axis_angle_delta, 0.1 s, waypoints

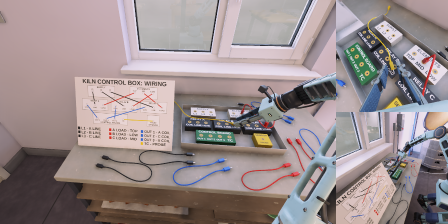R 595 -143 72, 32 51 -80, 88 -46 6, 28. Base. Camera 5 142 589, 77 6 -63, 8 -100 0

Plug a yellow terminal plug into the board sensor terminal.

position: 0.3 0.9 0.8; rotation: -0.94 0.33 0.08 28.7
base: 0.0 -0.1 0.0
